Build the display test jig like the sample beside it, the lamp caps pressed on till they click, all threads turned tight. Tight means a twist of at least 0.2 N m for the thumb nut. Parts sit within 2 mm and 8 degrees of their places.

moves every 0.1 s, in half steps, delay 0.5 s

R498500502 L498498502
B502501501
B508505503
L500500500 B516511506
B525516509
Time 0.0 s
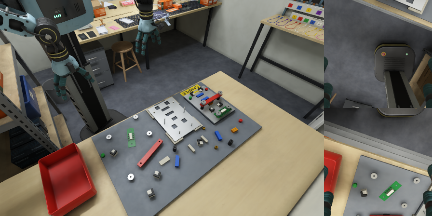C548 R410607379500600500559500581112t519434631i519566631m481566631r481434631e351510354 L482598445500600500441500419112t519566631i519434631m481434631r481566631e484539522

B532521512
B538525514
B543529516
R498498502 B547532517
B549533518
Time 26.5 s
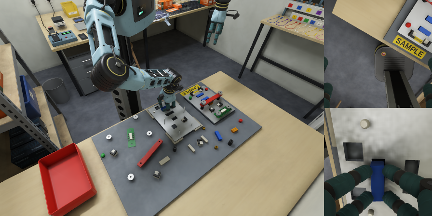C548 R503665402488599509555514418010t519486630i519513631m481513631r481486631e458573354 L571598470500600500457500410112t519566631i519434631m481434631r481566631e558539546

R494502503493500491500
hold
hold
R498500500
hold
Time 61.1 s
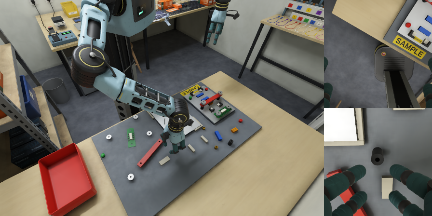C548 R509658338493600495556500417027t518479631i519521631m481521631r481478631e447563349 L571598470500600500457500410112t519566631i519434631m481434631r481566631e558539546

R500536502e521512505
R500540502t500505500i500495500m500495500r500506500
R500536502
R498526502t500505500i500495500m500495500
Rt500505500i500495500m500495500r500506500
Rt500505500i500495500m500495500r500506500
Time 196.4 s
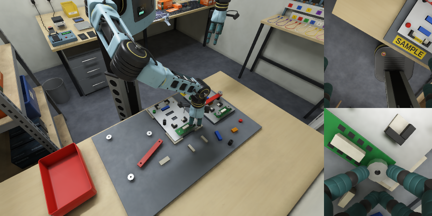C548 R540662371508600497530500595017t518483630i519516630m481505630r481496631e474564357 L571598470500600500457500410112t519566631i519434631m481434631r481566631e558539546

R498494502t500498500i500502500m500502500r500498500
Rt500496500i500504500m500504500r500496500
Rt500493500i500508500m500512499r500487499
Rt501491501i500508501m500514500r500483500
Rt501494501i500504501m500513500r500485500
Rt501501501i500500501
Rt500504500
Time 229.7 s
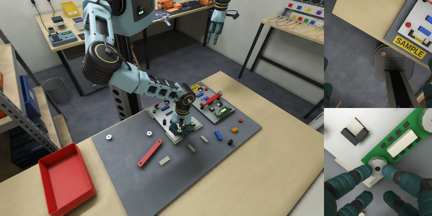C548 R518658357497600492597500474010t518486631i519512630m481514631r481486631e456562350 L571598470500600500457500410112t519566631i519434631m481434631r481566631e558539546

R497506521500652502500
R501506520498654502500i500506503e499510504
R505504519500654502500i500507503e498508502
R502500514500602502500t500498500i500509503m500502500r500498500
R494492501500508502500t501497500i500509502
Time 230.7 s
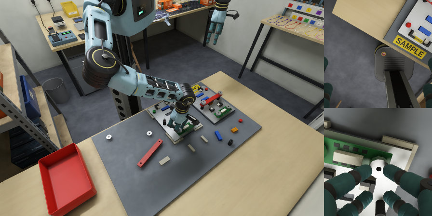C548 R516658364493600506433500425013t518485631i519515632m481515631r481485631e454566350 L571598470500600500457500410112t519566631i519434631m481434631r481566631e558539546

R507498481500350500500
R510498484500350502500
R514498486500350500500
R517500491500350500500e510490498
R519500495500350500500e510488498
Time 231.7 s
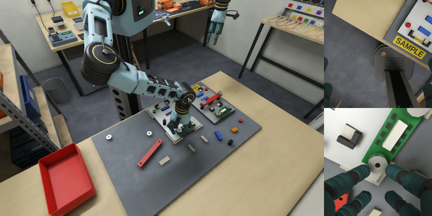C548 R518657357497600492595500469016t519484631i519516631m481516631r481484631e455562350 L571598470500600500457500410112t519566631i519434631m481434631r481566631e558539546

R511498520500350500500t500506498i500492497m500491497r500509497
R506498523500350500500t500502499i500497499m500497499r500504499e508490499
R502498524500348500500t500504499i500494498m500494498r500507498e508488499
R498502523500348500500t500498501i500503501m500503501r500497501e510492500
R493506521500348500500e512500502
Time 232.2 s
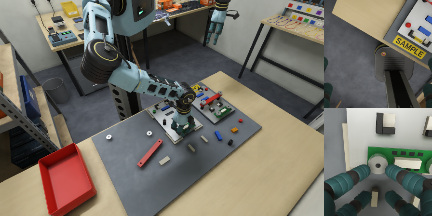C548 R522657358505600493578500562016t519484631i519516631m481516631r481484631e456560349 L571598470500600500457500410112t519566631i519434631m481434631r481566631e558539546

R491508518500376500500i500504502e511500502
R494504511502422500500
Rm500501501
hold
hold
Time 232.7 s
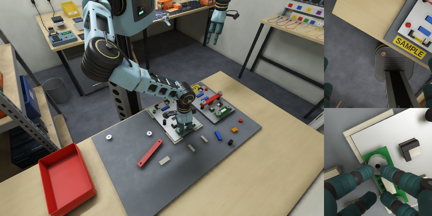C548 R524657363508600502470500595007t519488630i519511629m481511630r481490630e457558349 L571598470500600500457500410112t519566631i519434631m481434631r481566631e558539546

hold
R501504496498548500500
R504508489498598500500
R505506483498634500500
R503504479500646498500i500499500
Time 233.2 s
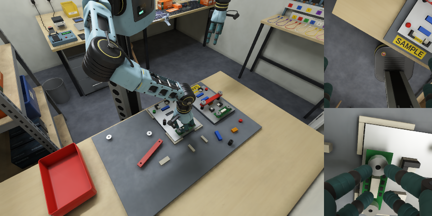C548 R523658364506600507431499572013t519486631i519515631m481514631r481487631e458558349 L571598470500600500457500410112t519566631i519434631m481434631r481566631e558539546

R499504478500650498500e502508502
R493502479500650498500e504506501
R489502481500652500500t500500501
R485502482498652500500
R482504487498652500500
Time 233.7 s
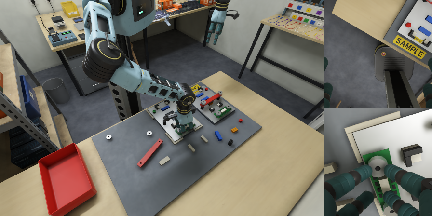C548 R524659362508600502477500597012t518486631i519515631m481514631r481487631e458559349 L571598470500600500457500410112t519566631i519434631m481434631r481566631e558539546

R478504489498652500500
R475504496498652498500t501500500e498510502
R476504500498652498500e498508502
R476504504500652500500e498508502
R477504510500652500500e498510502
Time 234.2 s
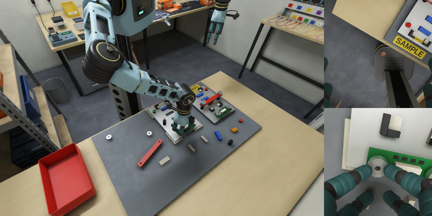C548 R523659358505600494576500565012t518486631i519514631m481514631r481487631e457561350 L571598470500600500457500410112t519566631i519434631m481434631r481566631e558539546

R480504513500652500500
R482504517498650500500
R487504520498652500500
R492504524498652500500e499512504
R496504523500652500500e501512504
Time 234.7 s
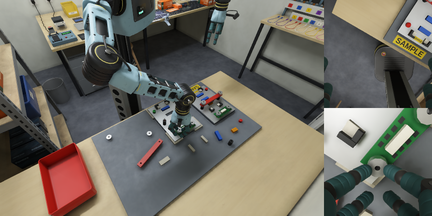C548 R518659357497600492593500463012t519486631i519514631m481514631r481487631e456563350 L571598470500600500457500410112t519566631i519434631m481434631r481566631e558539546

R501504522500652500500t500501500e501512504
R505504521500652502500e501512504
R509502519500636502500t500499500i500502501m500502500r500498501
R503494508500554502500t500498500
R495486495500462500500r500498500
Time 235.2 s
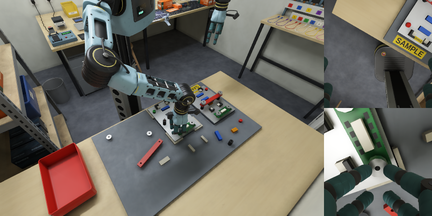C548 R515659361492600499510500400012t519486631i519514631m481514631r481487631e455565350 L571598470500600500457500410112t519566631i519434631m481434631r481566631e558539546

R490486485500392500500i500502500
R489490483500362500500i500501500e508488497
R493494483500352500500i500500499e510486496
R499498480500350500500e512488498
R505498479500350500500e510490498
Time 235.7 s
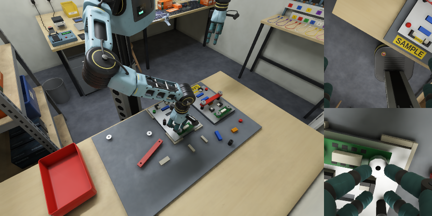C548 R516659364493600506435500424014t518485631i519515632m481515631r481485631e454566351 L571598470500600500457500410112t519566631i519434631m481434631r481566631e558539546

R509498480500350500500e510492498
R512500484500350502500e508492499
R514498488500350500500e508492499
R517498493500350500500e508492499
R520498497500350500500e506492499
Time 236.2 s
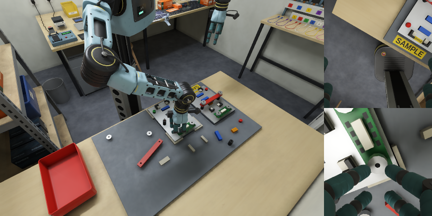C548 R515657360492600497528500404016t518484631i519516631m481516631r481485631e454564350 L571598470500600500457500410112t519566631i519434631m481434631r481566631e558539546

R521498503500348500500e506492499
R521500507500348500500e510494500
R518498511500350500500e506492499
R514500514500350500500t500501500m500498500e506492499
R513498518500350500500t500504499i500495499m500493498r500505499e506492499
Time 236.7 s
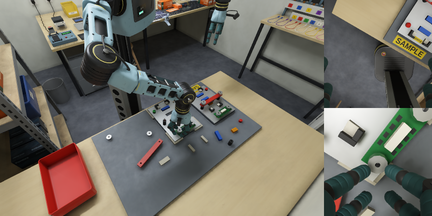C548 R519657357498600491598500480015t518484631i519516631m481516631r481484631e455562349 L571598470500600500457500410112t519566631i519434631m481434631r481566631e558539546

R509498519500350500500t500501500i500500501m500499500r500499500e510496500
R503498522500350500500t500503499i500495499m500495498r500505499e510496500
R499500522500350500500t500500501i500501501m500502501r500500501e508494501
R496504523500348500500e508496501
R491508520500364500500e511500502
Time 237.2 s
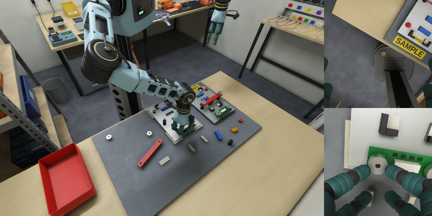C548 R523657358507600495563500578015t518484631i519516631m481515631r481484631e456560349 L571598470500600500457500410112t519566631i519434631m481434631r481566631e558539546

R495510509500446500500i500501500r500499500
R501510496500540500500
R504508487500608500500
R501506482500638500500t500499500
R497506480500648498500e502508502
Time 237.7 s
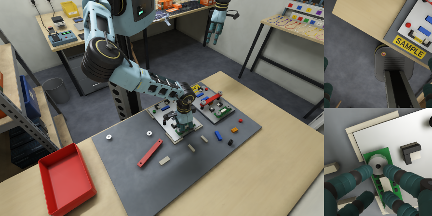C548 R524658363507600503460500592011t518486631i519514631m481513631r481487631e457559349 L571598470500600500457500410112t519566631i519434631m481434631r481566631e558539546

R493506479500652498500
R487506482500654498500
R483506482500654500500t501499500
R480504487500652500500
R478504491498652500500i500501501e498508502
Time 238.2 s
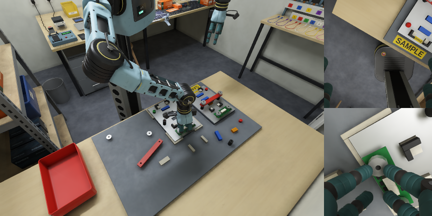C548 R524659361508600500498500600011t518487631i519514631m481514631r481486631e458560350 L571598470500600500457500410112t519566631i519434631m481434631r481566631e558539546

R475504496498652500500e500508502
R476504500498654500500e498508502
R474504504498654500500e496510503
R477504508498654500500i500502501e499512504
R478504512498652500500e501514504
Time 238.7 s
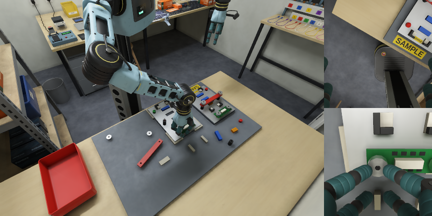C548 R522659357504600493588500548011t519486631i519513631m481514631r481486631e457562350 L571598470500600500457500410112t519566631i519434631m481434631r481566631e558539546

R480504515498652500500i500503501e496510503
R485504519498652500500
R489504522500654502500
R496504523500654502500i500503502
R498504523500654502500
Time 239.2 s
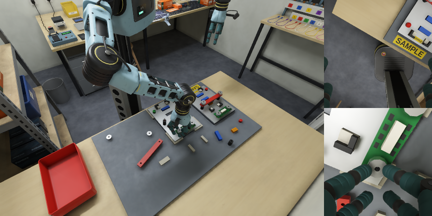C548 R518659357496600493588500453011t519486631i519513631m481514631r481486631e456563350 L571598470500600500457500410112t519566631i519434631m481434631r481566631e558539546

R503504522500652502500e494508503
R505504519500644502500e498508502
R504504514500604502500
R499504508500558502500
hold
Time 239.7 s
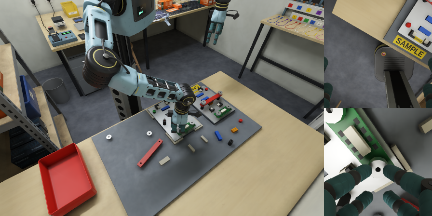C548 R516659362492600501488500401012t519486631i519514631m481514631r481486631e454566350 L571598470500600500457500410112t519566631i519434631m481434631r481566631e558539546

R496504503500508500500t499501500i500503501
hold
Ri500504501
hold
R494500499502474500500t500498500i500506501m500502499r500498500
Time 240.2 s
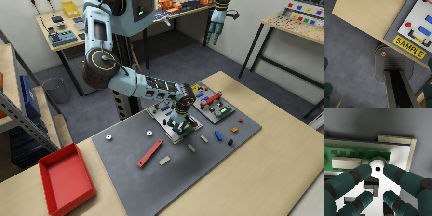C548 R517659365494600507422500437012t519485631i519513631m481514631r481486631e454567351 L571598470500600500457500410112t519566631i519434631m481434631r481566631e558539546

R489490494502428500500m500502500
R486486488500386500500i500506502
R487488484500362500500i500502500m500501500
R491492481500354502500i500498499e512486498
R497496480500350502500e514486498
R503498479500350500500e512488498
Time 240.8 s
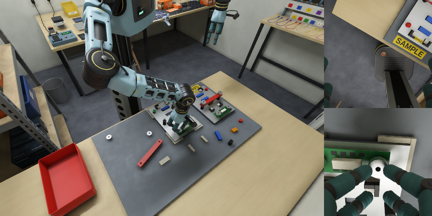C548 R517659365494600506423500436012t518486631i519514631m481514631r481486631e453567351 L571598470500600500457500410112t519566631i519434631m481434631r481566631e558539546

R507500481500350500500e510490498
R512498484500350500500i500499500
R512498486500350500500
R517498489500350500500
R519500493500348500500
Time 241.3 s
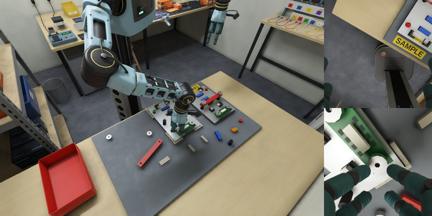C548 R515657361491600500506500400017t518484631i519517631m481516631r481484631e454564350 L571598470500600500457500410112t519566631i519434631m481434631r481566631e558539546

R520500499500348500500e510490498
R521498505500350500500e510488498
R520498509500350500500e510488498
R516498514500350500500e508492499
R513498516500350500500t500502499i500497499m500497499r500503499e508492499
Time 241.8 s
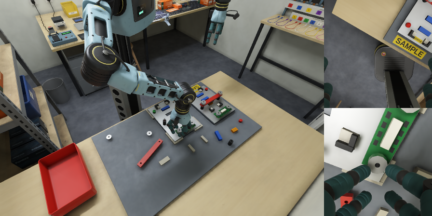C548 R518657357496600492591500459016t518484631i519516631m481516631r481484631e455563350 L571598470500600500457500410112t519566631i519434631m481434631r481566631e558539546

R509498519500350500500t500506498i500492497m500492497r500508497
R507498521500350500500t500502499i500497499m500497499r500503499
R504500524500348500500t500504499i500494498m500494498r500506498
R498502523500348500500t500497501i500503501m500503501r500497501
R491506522502348500500t500501500i500499500m500499500r500501500e508494501
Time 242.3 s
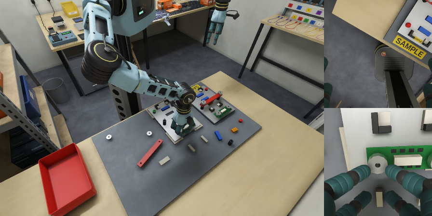C548 R522657358505600493578500563016t518484631i519516631m481516631r481484631e456561349 L571598470500600500457500410112t519566631i519434631m481434631r481566631e558539546

R492510515502402500500t500498501i500503502m500504502r500496502
R498512502500494500500
R502510489500578500500
R503506483498628500500
R501504480498646500500i500502501
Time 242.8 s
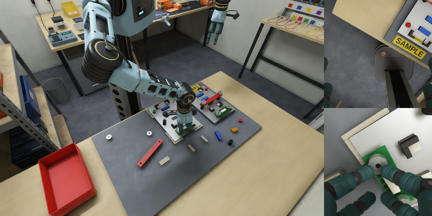C548 R524657362508600501480500598006t518488630i519511629m481510629r481490629e457560349 L571598470500600500457500410112t519566631i519434631m481434631r481566631e558539546

R497504478498652498500t501499501e500508502
R493504479500652498500e500506502
R487504480500652498500i500503501e502506502
R483504482498652498500
R480504487498652500500
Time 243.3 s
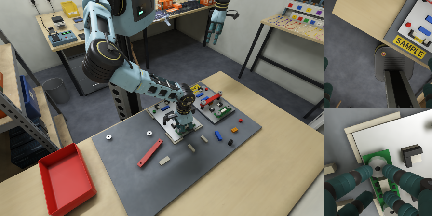C548 R524659362508600502477500597010t518487630i519513630m481514631r481486631e458560349 L571598470500600500457500410112t519566631i519434631m481434631r481566631e558539546

R478504491498654500500i500503501
R475504496498654500500t500498501i500504502
R476504502498654500500e496510503
R477504508498652500500e498510502
R478504512498652500500e498510502
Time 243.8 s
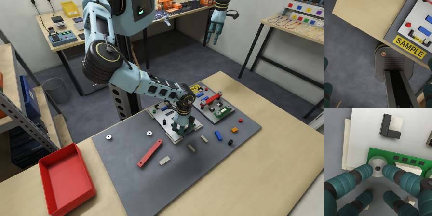C548 R522659358505600494575500566010t519487631i519513630m481514631r481486631e457561350 L571598470500600500457500410112t519566631i519434631m481434631r481566631e558539546

R480504515498652500500e499514504
R485504519498652500500t500498501e497512505
R489504522498654500500e497512505
R494504523498654500500e499512504
R498504523498654500500t500497501i500502500e496510503
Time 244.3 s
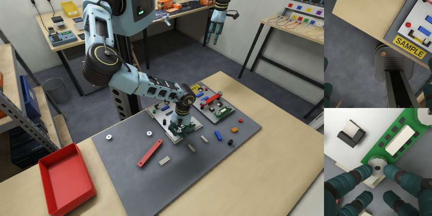C548 R518659357496600493593501463012t519486631i519514631m481514631r481486631e456564350 L571598470500600500457500410112t519566631i519434631m481434631r481566631e558539546

R503504522500652500500
R507504519500652502500i500501500
R506500513500600502500t501495501i500503500m500502500r500498500
R498490502500508502500
R493486491500424500500t501495501
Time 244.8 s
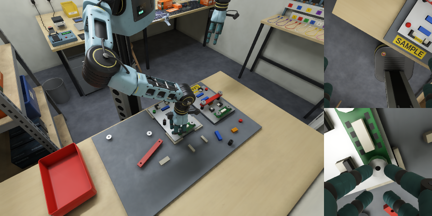C548 R515659361491600499510500401012t518487631i519515632m481514631r481486631e454565350 L571598470500600500457500410112t519566631i519434631m481434631r481566631e558539546

R489488483500376500500t500499500i500500499
R491492481500356500500t500501499i500498500e510486496
R495496481500350500500t500502499e512484496
R503498479500350500500
R507498481500350500500t500501500
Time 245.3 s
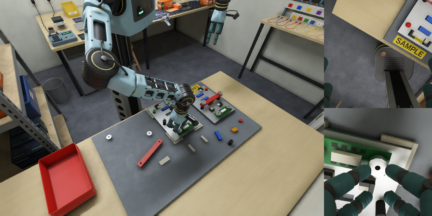C548 R516659364493600506435500424017t519483632i519517631m481515631r481485631e453567351 L571598470500600500457500410112t519566631i519434631m481434631r481566631e558539546

R511500482500350500500
R514498486500350500500
R517500489500350500500e510490498
R517498495500350500500e510488498
R520498499500348500500e510488498
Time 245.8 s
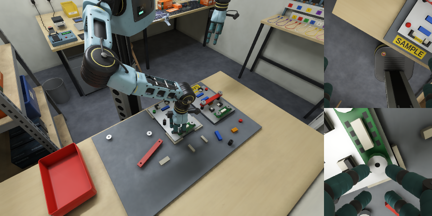C548 R515657360492600498528500404017t519483631i519516631m481516631r481484631e454564350 L571598470500600500457500410112t519566631i519434631m481434631r481566631e558539546

R521498505500348500500e508492499
R520498509500350500500e508492499
R516500514500350500500e508492499
R515498516500350500500t500503499i500496499m500496499r500504499
R509500519500350500500t500506498i500491497m500491497r500509497
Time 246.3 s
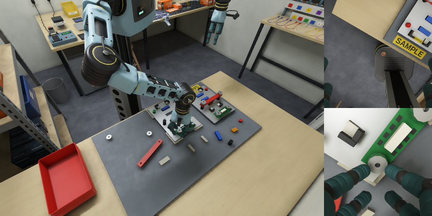C548 R519657357498600492598500480016t519484631i519516631m481516631r481484631e455563350 L571598470500600500457500410112t519566631i519434631m481434631r481566631e558539546

R507498521500350500500t500502499i500496499m500497499r500503499
R502498524500348500500t500504499i500493498m500494498r500506498
R498502523502348500500t500498501i500504501m500503501r500497501e508494501
R491506522502348500500e510492500
R491508518502376500500m500504502r500496502
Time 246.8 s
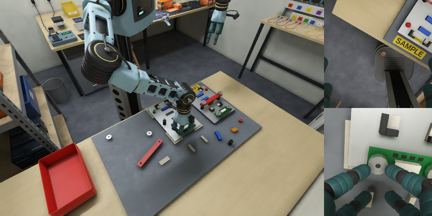C548 R523658358506600495563500578015t519484631i519515631m481516631r481484631e456561349 L571598470500600500457500410112t519566631i519434631m481434631r481566631e558539546

R494504511500422498500
hold
hold
hold
hold
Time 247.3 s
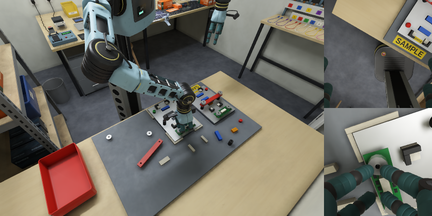C548 R523658363507600504459499591008t519487630i519511630m481512630r481488630e457560349 L571598470500600500457500410112t519566631i519434631m481434631r481566631e558539546

R501504496500548500500
R506508489500598500500
R505508483500634500500
R503504479500646500500e505510503
R499504478500650500500e502506502
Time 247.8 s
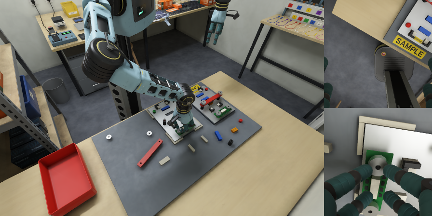C548 R523659364506600506431500572012t519486631i519514631m481514631r481486631e458559349 L571598470500600500457500410112t519566631i519434631m481434631r481566631e558539546

R495504479500650500500i500501501
R489504481498652500500t500500501
R485504482498652500500
R482504487498652500500
R478504489498652498500e498508502
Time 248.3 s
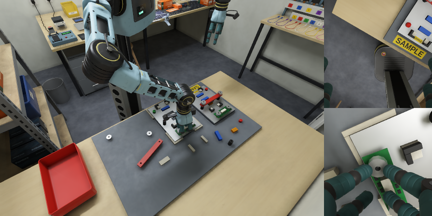C548 R524659362508600501488500599011t519486631i519514630m481514631r481486631e457561350 L571598470500600500457500410112t519566631i519434631m481434631r481566631e558539546

R477504494498652498500i500501501
R475504498498650500500t500499500
R476504504498650500500i500501502
R477504508498652500500
R480504513498652500500e501512504
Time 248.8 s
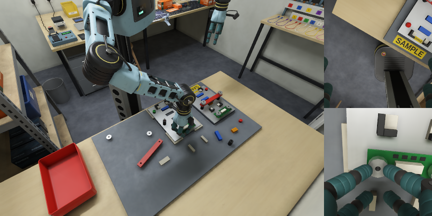C548 R522659358504600493582500557011t519486631i519514631m481514631r481486631e456563350 L571598470500600500457500410112t519566631i519434631m481434631r481566631e558539546

R482504517498652500500i500502501e498506502
R485504519500652500500i500503501
R489506520500652500500
R493506521500652502500t500501500
R496506523500652502500
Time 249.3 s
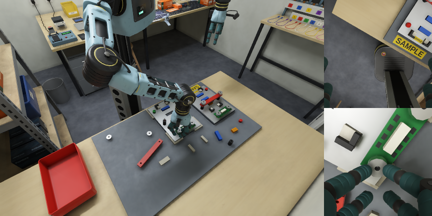C548 R518659357496600493588500453011t518486631i519513631m481514631r481486631e455565350 L571598470500600500457500410112t519566631i519434631m481434631r481566631e558539546

R501504522500652502500e499510504
R505504519500644502500i500503501e501508504
R504506514500602502500
R499506508502556502500i500504501
hold
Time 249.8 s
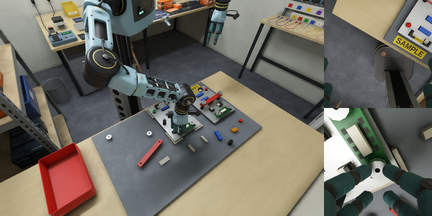C548 R516659361492600500499500400012t518485631i519513631m481514631r481486631e454566351 L571598470500600500457500410112t519566631i519434631m481434631r481566631e558539546

hold
Rt501500500i500505502
Ri500506502
R492500501500476502500t501490500i500516502m500508500r500492500
R489492496500432502500t500488500i500518502
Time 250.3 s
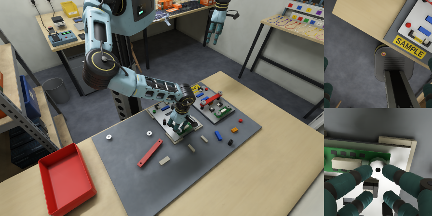C548 R517659364494600506425500434010t518486631i519512631m481514631r481486631e453568351 L571598470500600500457500410112t519566631i519434631m481434631r481566631e558539546

R488486488500392500500t500488500i500517501
R489486483502370500500t500496500i500503500m500504500
R493492483502362500500t500501500i500496499e510488496
R497496482500360500500t500503500r500499500e512486496
R501498482500360500500i500495499
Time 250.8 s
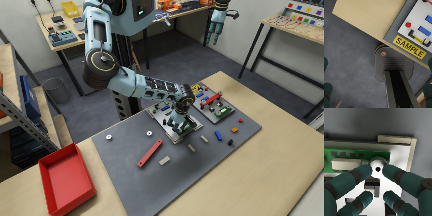C548 R517659365494600506423500436014t519485631i519515631m481515631r481485631e453568351 L571598470500600500457500410112t519566631i519434631m481434631r481566631e558539546

R503498483500360500500
R508500485500360500500
R510500486500360500500
R513500490500360500500e510490498
R515498492500360500500e510488498
